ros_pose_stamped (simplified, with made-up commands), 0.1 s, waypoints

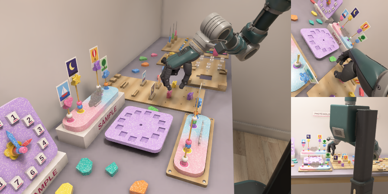R 423 -188 932, 2 -6 -100, 99 -14 3, 28, tips 15 25 124, 23 68 125, 6 68 126, -10 40 66, -21 39 60. Base. Camera 669 381 1255, -20 -83 -52, -97 23 1
pose: {position: {x: 0.4225, y: -0.1884, z: 0.9325}, orientation: {x: 0.754, y: 0.656, z: -0.010, w: 0.029}}
gripper: {position: 0.0281}
thumb: {thumb_x: 0.0145, thumb_y: 0.0252, thumb_z: 0.1241}
index: {index_x: 0.0232, index_y: 0.0684, index_z: 0.1253}
middle: {middle_x: 0.0064, middle_y: 0.0682, middle_z: 0.1258}
ring: {ring_x: -0.0097, ring_y: 0.0404, ring_z: 0.0657}
little: {little_x: -0.0214, little_y: 0.0389, little_z: 0.0598}
base: {forward: 0.0000, left: 0.0000, turn_left: 0.000}

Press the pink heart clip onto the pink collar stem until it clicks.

pose: {position: {x: 0.4089, y: -0.2677, z: 0.8985}, orientation: {x: 0.855, y: 0.515, z: -0.039, w: 0.044}}
gripper: {position: 0.0286}
thumb: {thumb_x: 0.0147, thumb_y: 0.0254, thumb_z: 0.1246}
index: {index_x: 0.0234, index_y: 0.0688, index_z: 0.1255}
middle: {middle_x: 0.0064, middle_y: 0.0683, middle_z: 0.1257}
ring: {ring_x: -0.0098, ring_y: 0.0405, ring_z: 0.0654}
little: {little_x: -0.0216, little_y: 0.0399, little_z: 0.0583}
